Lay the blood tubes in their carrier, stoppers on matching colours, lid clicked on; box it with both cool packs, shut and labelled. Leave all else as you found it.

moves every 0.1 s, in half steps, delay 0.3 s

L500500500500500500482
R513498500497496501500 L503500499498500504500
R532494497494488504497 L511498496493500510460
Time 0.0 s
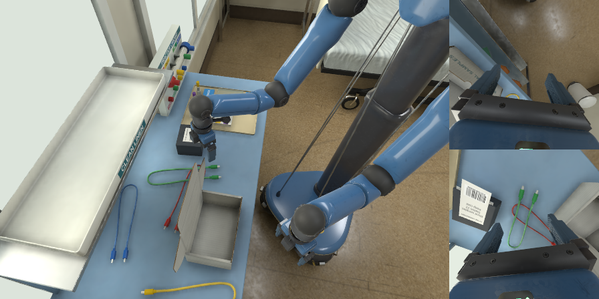C555 R482713400500600500553500415094e549677437 L552719310500600500553500415094e617683350

R553492496489480506500 L518498495490500517460
R568490492483474508494 L523498493488500521460
R578490490482470509500 L520498494489500519460
R579488490482468509495 L513498495491500514468
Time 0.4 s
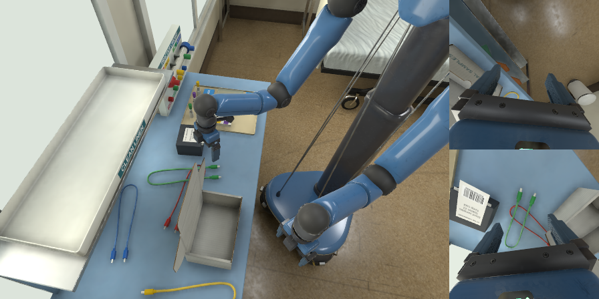C555 R488712399498600495560497420094e555681440 L553719309493600496553500415083e622686352

R577490491482470509500 L506500496495500506500
R575492491482470509500
R578490490483468508500
R578488490481470507495
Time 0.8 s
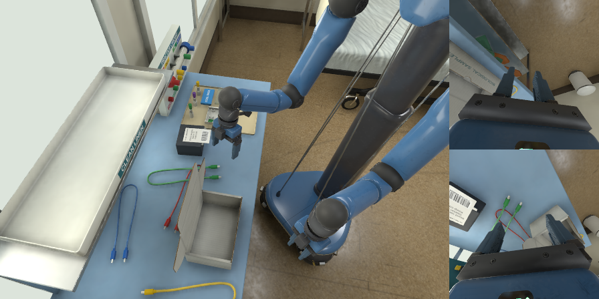C555 R506710397493598480577493437087e570688447 L557718308482598489553500415036e629689356

R579490490481470509500 L502498501
R581490491482468509500
R579488490482470509500
R579488490481470507496
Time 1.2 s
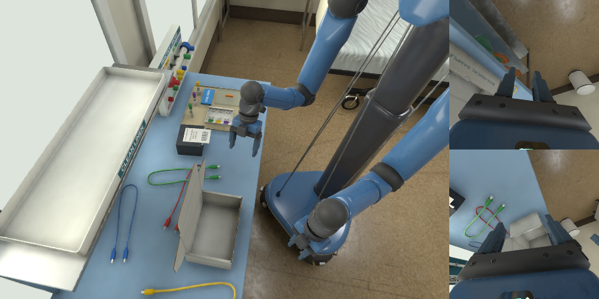C555 R523708395492593465590492458082e584692455 L556719308483598489553500415036e629689356

R579488492481470507500
R579488490482470509500
R574488492482472509500
R565490493486474507500
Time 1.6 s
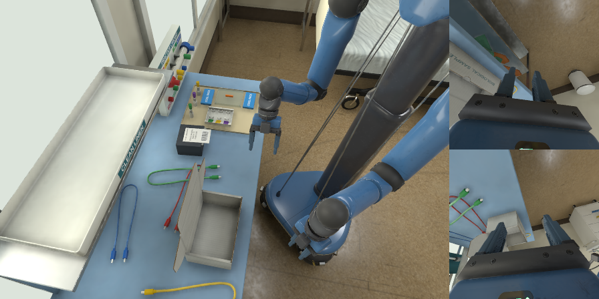C555 R542705393496587450599495484078e597693465 L556719308483598489553500415036e629689356

R549492494489480504500
R532496497492488503500
R516498499497494503500
hold
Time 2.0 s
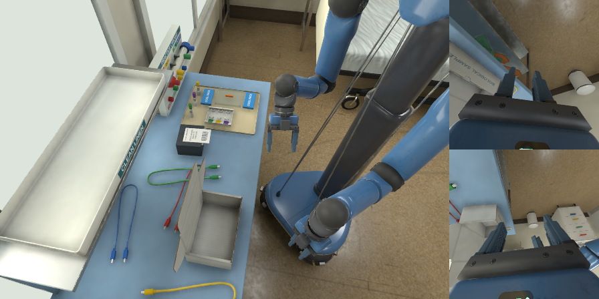C555 R555703391501581442600499501078e606692473 L557718308483598489553500415036e629689356

hold
hold
B500500498
B500499492
B500498484
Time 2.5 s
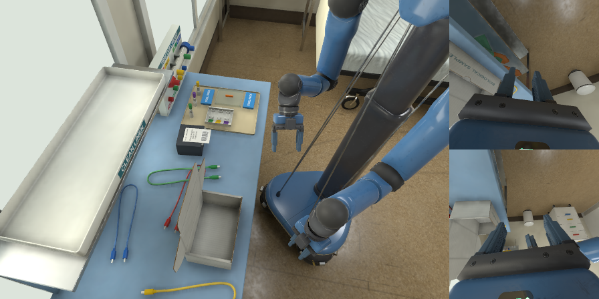C555 R557702391501581441600500503078e608691475 L556719308483598489553500415036e629689356

B500496475
B500495467
B500494460
B501494454
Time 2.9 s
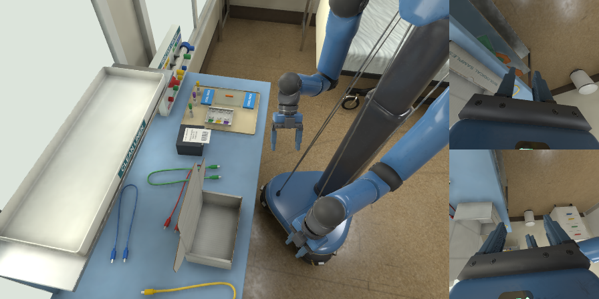C555 R555702396499581441600500498078e609691477 L551719313482598490549500413036e625689358

B501493447
B500492441
B500491436
R501500503498500499500 B500491431
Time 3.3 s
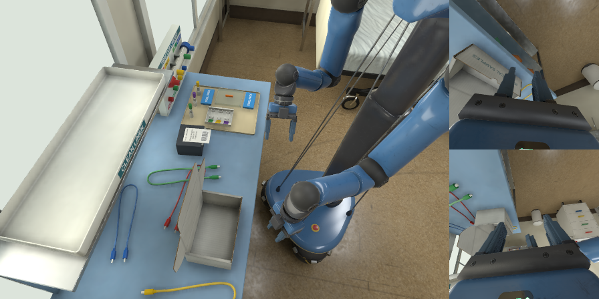C555 R550702408492581442599500487078e615691483 L536718326481598492539500408036e614689363

B500490426
B500490423
B500489421
B500489419
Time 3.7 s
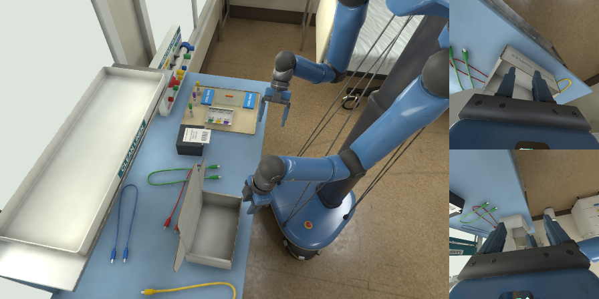C555 R546703430480580444594500467078e625691491 L516719353480598496519500402036e599689373

B500489419
B500489418
B500489419
B500490421
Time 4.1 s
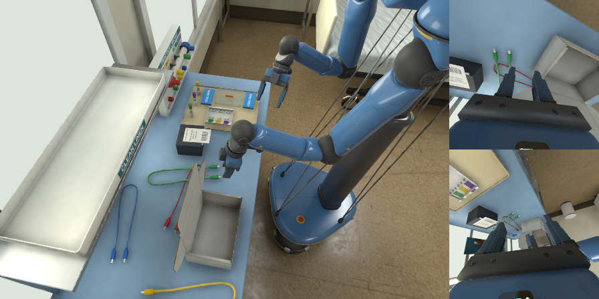C555 R547703457467580450583500445078e639691497 L499719390480598501495500400036e584689389

B500490424
B500490426
B500490430
B500491435
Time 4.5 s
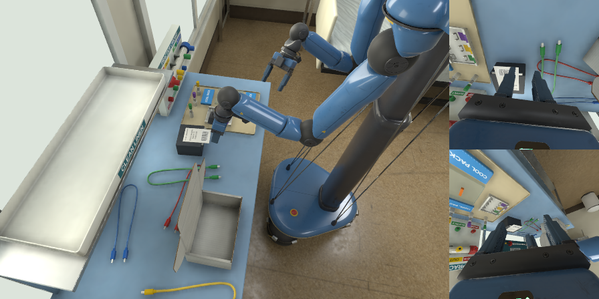C555 R554703484456580460568500426078e653691499 L491719430480598506471500404036e574689408

B500492441
B500493447
B500494453
B501495459
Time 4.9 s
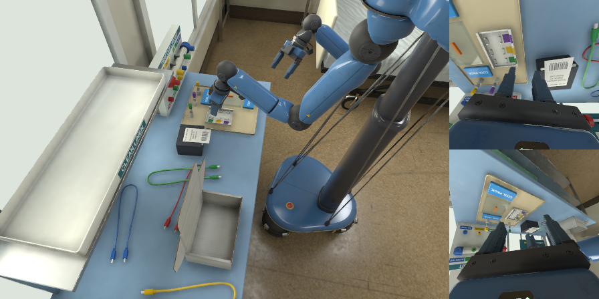C555 R568703506448580471549500413078e665691499 L494719468482598510449500414036e570689425

B501496467
B500497475
B500498483
B500499491
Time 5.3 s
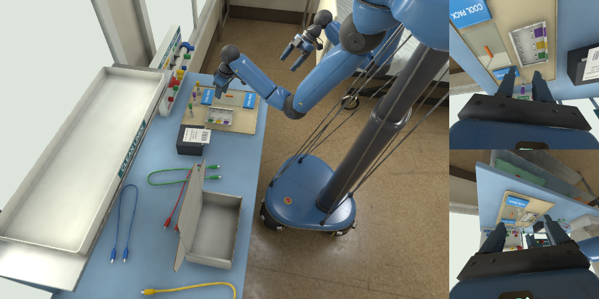C555 R576702516445580477538500408078e672691497 L498718486484598512440500420036e568689436

hold
hold
hold
hold
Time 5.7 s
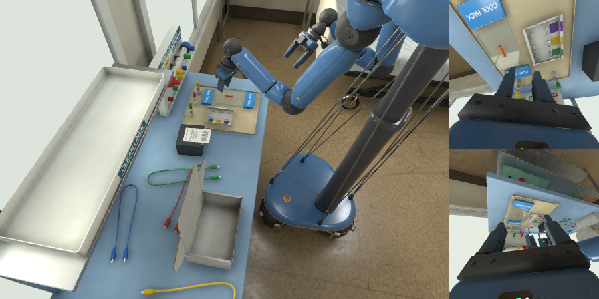C555 R579703519444580480534500406078e674691496 L500718493484598513436500423036e568689439

hold
L494504508502494505500
L487508518503486512500
L481514527507480519500
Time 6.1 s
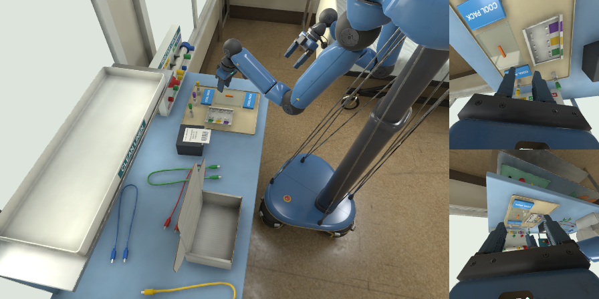C555 R579703519444580480534500406078e674691496 L500719493484598513436500423036e568689439

L476516533507476523500
L473518534507474523500
L473516534509476524500
L474516532508474526500
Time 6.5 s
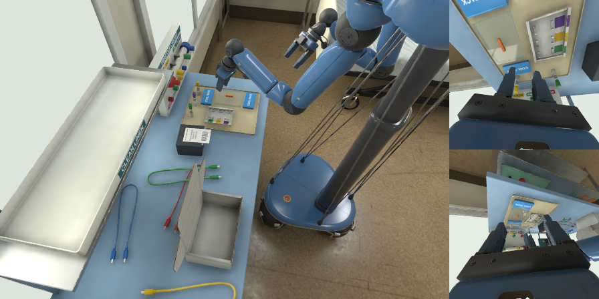C555 R579703519444580480534500406078e674691496 L496721498470594514448496415036e571689439

L475518530508474526500
L474516532508474526500
L474516532509474524500
L474516532507474523500
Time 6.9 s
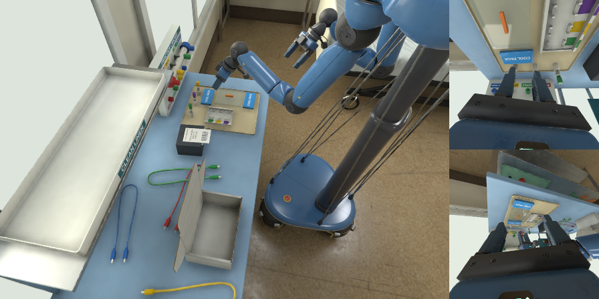C555 R579703519444580480534500406078e674691496 L491725505453588511465493407036e572689441

L475516530507474523500
L477514531508476526500
L477514531508476526500
L476514528508476521500
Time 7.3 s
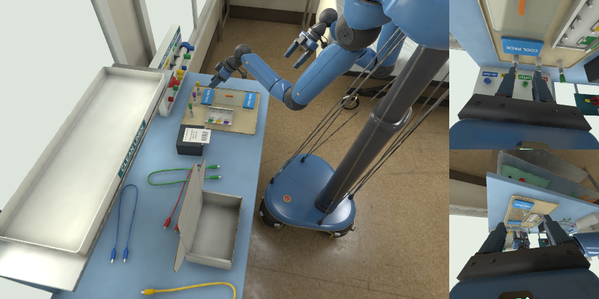C555 R579703519444580480534500406078e674691496 L485729512436577504485494401036e571687447

L474514523507478519500
L474514514505488513500
L476514504
L486508498
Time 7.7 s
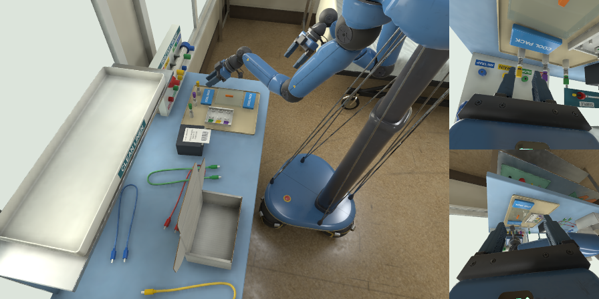C555 R579703519444580480534500406078e674691496 L479732518424565495504498400036e568683456

L495500497
hold
hold
hold
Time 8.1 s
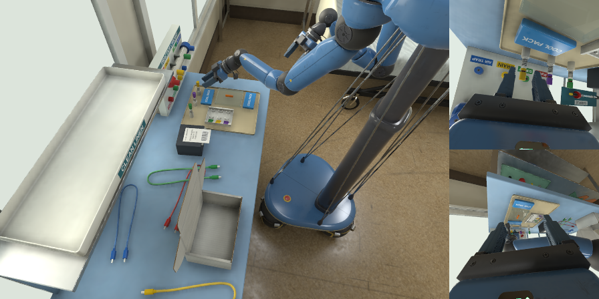C555 R579703519444580480534500406078e674691496 L475734519421561494508500400036e565682458

hold
L492504498
L483508499500498500500
L476510500
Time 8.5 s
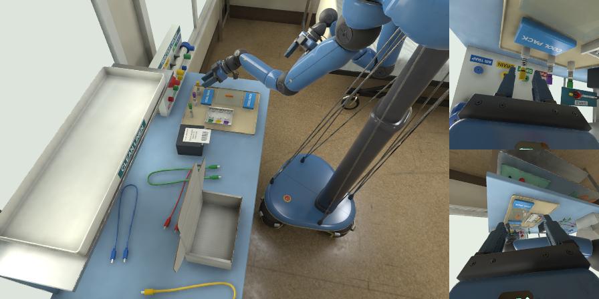C555 R579703519444580480534500406078e674691496 L475734519421561494508500400036e565682458

L473510501
L478508499
L486504498
L494502499
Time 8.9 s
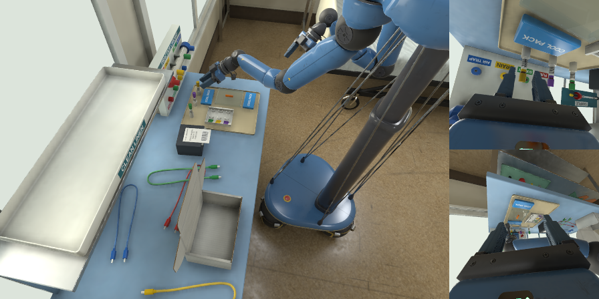C555 R579703519444580480534500406078e674691496 L471736519421561493508500400036e562679461

hold
hold
L502498501500500500476
hold
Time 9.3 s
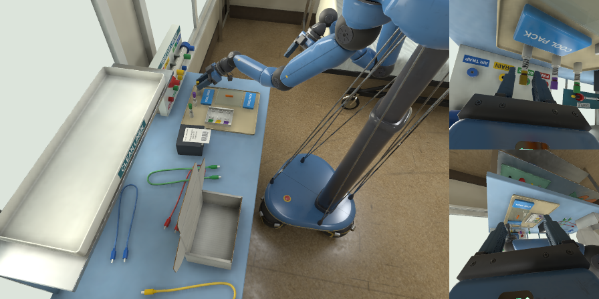C555 R579703519444580480534500406078e674691496 L468737519421561493508500400036e560678462

L500500500
hold
hold
hold
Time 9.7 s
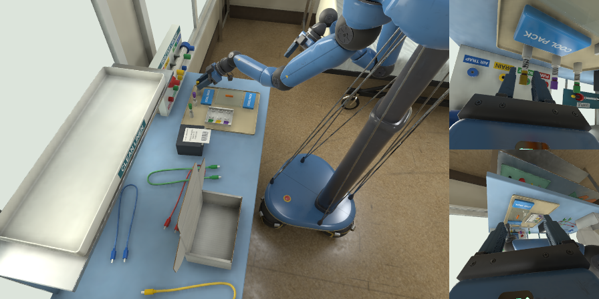C555 R579703519444580480534500406078e674691496 L468737519421561493508500400020e560678462

hold
L500500500500500500496
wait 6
L500472500
L500446500
L502448496502498496500
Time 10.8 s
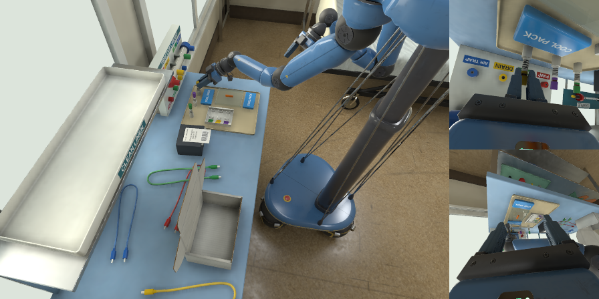C555 R579703519444580480534500406078e674691496 L468737519421561493508500400015e560678462

L505460489505496494500
L510480478512490488500
L514498469518482480500
L517504468522480477500
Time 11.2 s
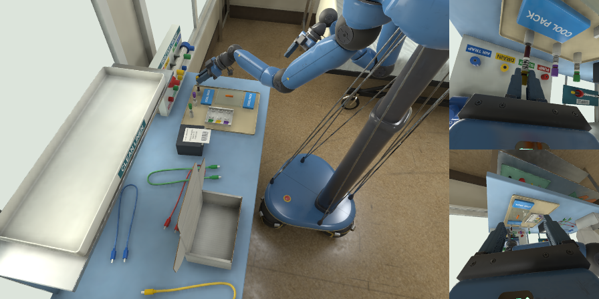C555 R579703519444580480534500406078e674691496 L469727518423564494510502400015e562680459

L518504466522480477500
L519504465522480477500
L520504467522480477500
L518506466520480476500
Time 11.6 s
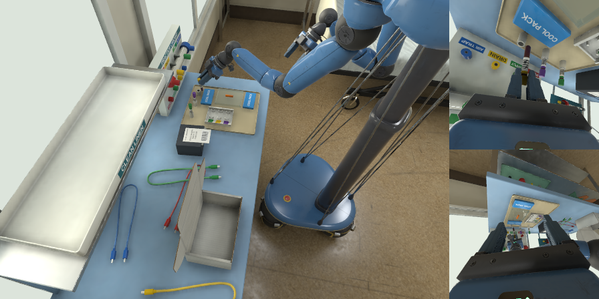C555 R579703519444580480534500406078e674691496 L472727511435576495525514404015e563683454

L518506466521480474500
L520508467523480475500
L519508469522480477500
L519508469522480477500
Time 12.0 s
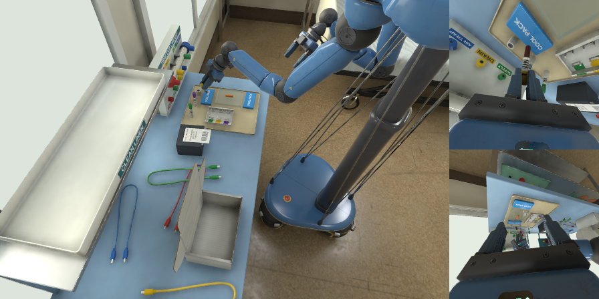C555 R579703519444580480534500406078e674691496 L477728504451587499542523412015e563684449

L519510469522480477500
L517510468520480476500
L519510469521480474500
L519510469523480475500
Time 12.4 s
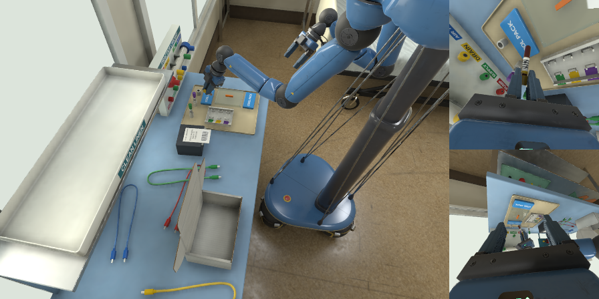C555 R579703519444580480534500406078e674691496 L481730497466594509559528425015e563686443

L519510469522480477500
L519510469522480477500
L518512471522480477500
L518512471522482477500
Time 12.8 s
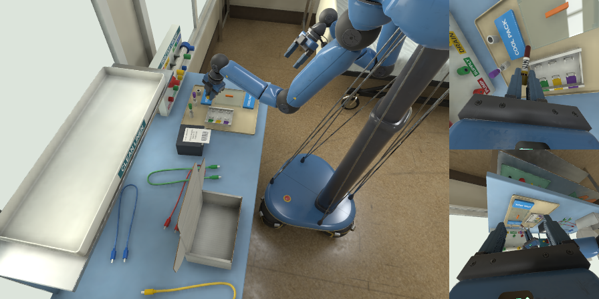C555 R579703519444580480534500406078e674691496 L485733490482596520575527440015e564688438

L518512471520482476500
L516512470520480476500
L516514470522480477500
L516514470522480477500
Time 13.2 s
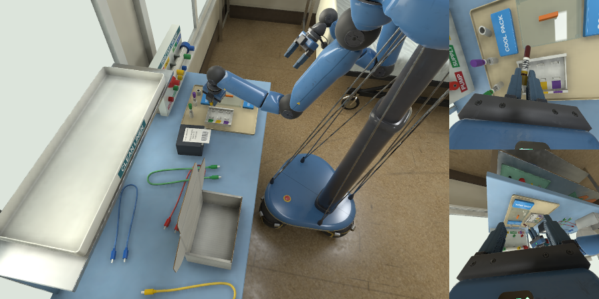C555 R579703519444580480534500406078e674691496 L489736483496593536588520458015e565689432

L516512470522480477500
L516512470522480477500
L517514473520482476500
L512520479515486483500
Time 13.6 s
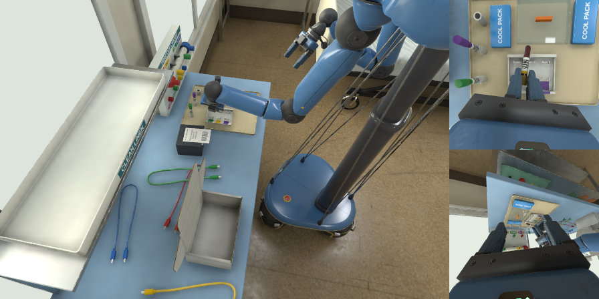C555 R579703519444580480534500406078e674691496 L493739476505585552596509475015e567690428

L506526487509492491500
L503524495504496495500
L501518498
L500510500
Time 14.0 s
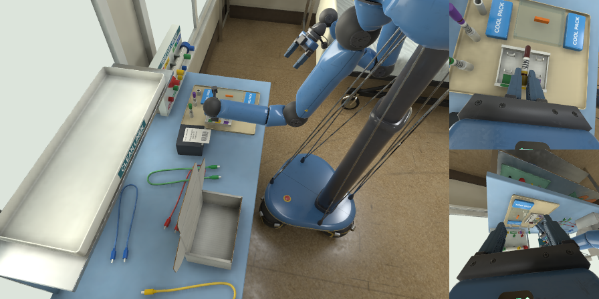C555 R579703519444580480534500406078e674691496 L495743473510579560599500484015e568690425

hold
hold
hold
L497508501500502500500
